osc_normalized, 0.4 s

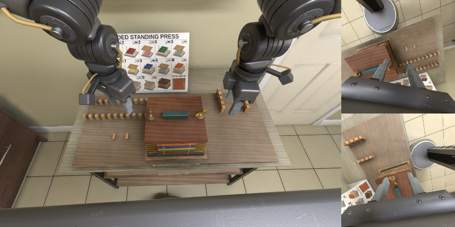R 411 -204 320, 0 0 -100, -99 12 0, 50. L 421 128 319, 0 0 -100, 56 83 0, 50. Base. Camera 120 -4 726, 55 -3 -84, -6 -100 0

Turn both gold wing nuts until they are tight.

done
